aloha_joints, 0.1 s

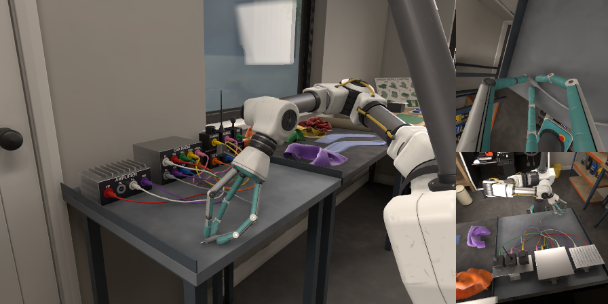R joints 138 39 -100 120 -72 50 4, 502 100 15, 14 57 -81, -19 -79 -59, 20, tips 0 -17 199, 15 7 199, -14 7 199. Torso joints 97. Base. Camera 87 522 357, 64 -72 -26, -75 -66 0
[2.408, 0.675, -1.750, 2.098, -1.261, 0.869, 0.064, 0.12, 0.000, -0.017, 0.199, 0.015, 0.007, 0.199, -0.014, 0.007, 0.199, 0.097, 0.000, 0.000, 0.000]

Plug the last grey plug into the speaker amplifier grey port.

[2.401, 0.672, -1.757, 2.103, -1.275, 0.862, 0.071, 0.12, 0.000, -0.017, 0.199, 0.015, 0.009, 0.200, -0.016, 0.009, 0.200, 0.097, 0.000, 0.000, 0.000]
